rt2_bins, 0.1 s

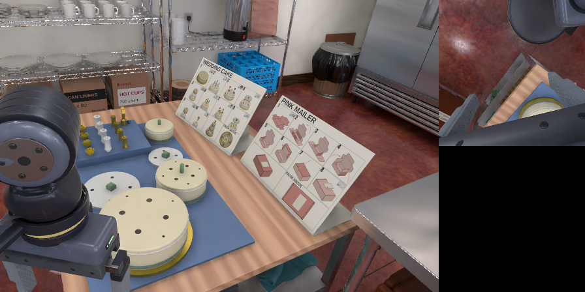R 215 -338 1126, 0 0 -100, 0 100 0, 110. Base. Camera 2 -516 1502, 84 8 -53, 14 -99 9

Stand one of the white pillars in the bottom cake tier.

0 128 128 128 128 128 128 0 140 150 117
